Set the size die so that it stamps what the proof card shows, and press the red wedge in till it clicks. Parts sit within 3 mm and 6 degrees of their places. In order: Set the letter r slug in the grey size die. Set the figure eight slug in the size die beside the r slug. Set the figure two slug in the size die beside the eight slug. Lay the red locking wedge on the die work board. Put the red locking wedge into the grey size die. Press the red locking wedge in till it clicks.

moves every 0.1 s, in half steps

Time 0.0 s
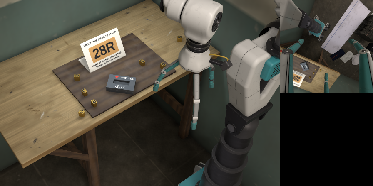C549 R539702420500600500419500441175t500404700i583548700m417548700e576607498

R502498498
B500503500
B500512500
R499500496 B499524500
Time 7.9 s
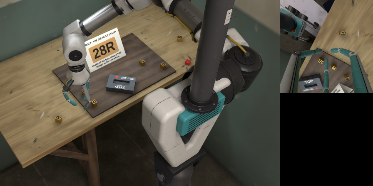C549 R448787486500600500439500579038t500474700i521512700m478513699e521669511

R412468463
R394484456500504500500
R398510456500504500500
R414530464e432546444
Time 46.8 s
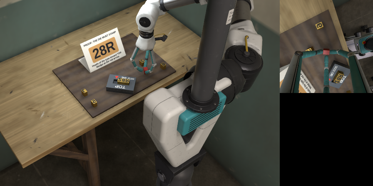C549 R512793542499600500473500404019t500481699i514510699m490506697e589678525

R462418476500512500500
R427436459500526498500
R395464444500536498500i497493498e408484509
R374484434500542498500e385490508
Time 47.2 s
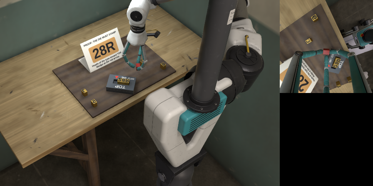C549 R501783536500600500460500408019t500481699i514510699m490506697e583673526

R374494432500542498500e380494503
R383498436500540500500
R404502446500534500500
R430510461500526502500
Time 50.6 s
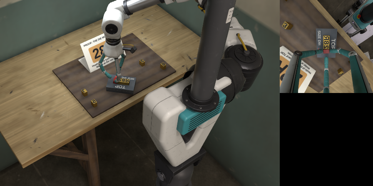C549 R480789525500600500438500421028t500479699i519511699m484509698e559675526

hold
Rt500499501i501500500
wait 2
Rt500505500i495497500m504498500
Rt500511500i490495500m509495500
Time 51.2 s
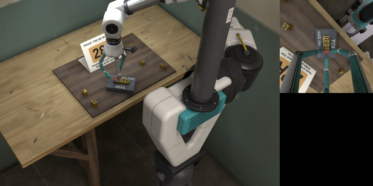C549 R480789525500600500438500422026t500481700i517509700m483510699e559675526

Rt500512500i489494500m510494500
Rt500505498i495497498m505497498
Rt500515494i482489492m518490492
Rt500501500i499500500m500500501
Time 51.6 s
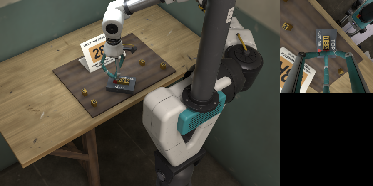C549 R480789525500600500438500422000t500494697i505502697m495503696e559675526

Rt500509498i490494497m510494497
Rt500501500i498499500m501499500
Rt500498502i502501502m498501502
Rt500497502i503502502
R502500498
R503506497
R503512497
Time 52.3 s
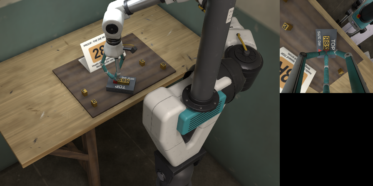C549 R480789525500600500438500422005t500491700i507504700m492504700e559675526

R503516497
R502516498
R502522498500500498500
R502524498
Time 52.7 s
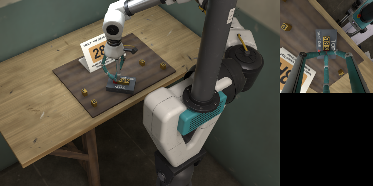C549 R480790525500600500438500422004t500491699i507505699m492504700e559676526

hold
hold
Ri500499501
hold
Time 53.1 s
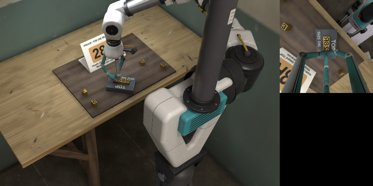C549 R480790525500600500438500422004t500492699i507505699m492504700e559676526

hold
R501512496
R501504496i501499502
R501496496t500498502
R502490498
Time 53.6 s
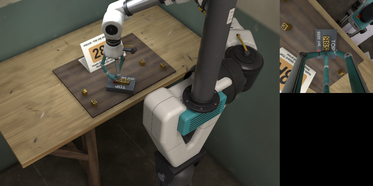C549 R480790525501600500438500422004t500491700i507504700m492504700e559676526

R503490497t500499501
Rt500499500
Rt500500499i500500499
Rt500501499
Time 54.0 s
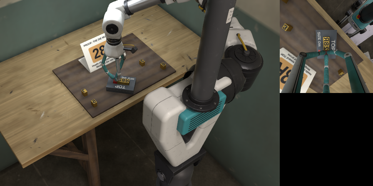C549 R481789525501600500438500422005t500491700i508504700m492504700e559675526

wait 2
R497498497t500495500i504503500m496503500
R495498497t500489500i509506500m491506500
R491498498t500486500i512508500m487508500
R491498498
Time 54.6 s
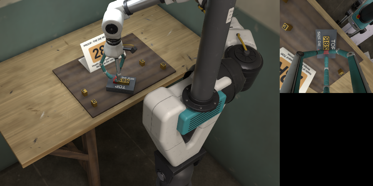C549 R480789525501600500438500422020t500483700i514508700m486508700e559675526

R491500498i505503500
R491506498
R494516499
R496522499
